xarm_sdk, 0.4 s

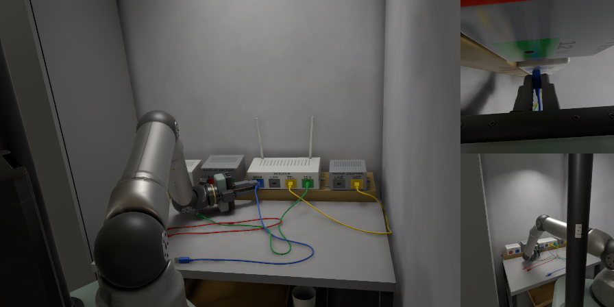R 599 395 62, 93 -37 0, 0 1 100, 11. Base. Camera -162 -590 621, 54 77 -34, 80 -60 -10
arm.set_servo_cartesian([598.9, 395.3, 62.0, 89.9, 0.4, 68.4])
arm.set_gripper_position(83)
base.move(0.0, 0.0, 0.0)

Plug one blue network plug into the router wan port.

arm.set_servo_cartesian([606.8, 400.4, 63.0, 89.8, 0.3, 69.1])
arm.set_gripper_position(0)
base.move(-0.1, 0.1, 0.0)
